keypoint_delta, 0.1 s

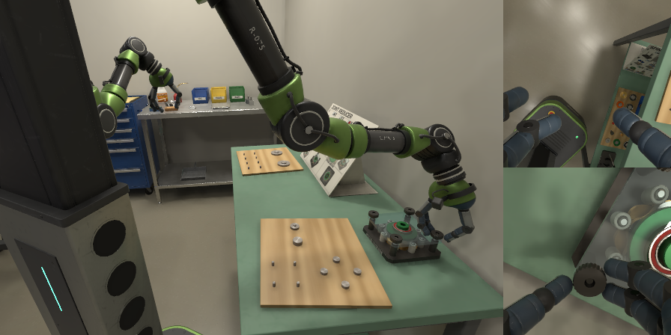R 465 443 553, -1 100 -1, -65 0 76, 25, tips 0 -21 144, 12 23 146, -12 20 146. L -349 208 1110, 5 98 17, 96 -10 28, 57, tips 0 31 145, 12 -57 147, -12 -29 147. Base. Camera 515, -1 41 91, 100 3 0

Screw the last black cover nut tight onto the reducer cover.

R499499500506500499496500502t500500500i500500500 L500500500500500500500500500t500500500i500500500m500499500 B500500500
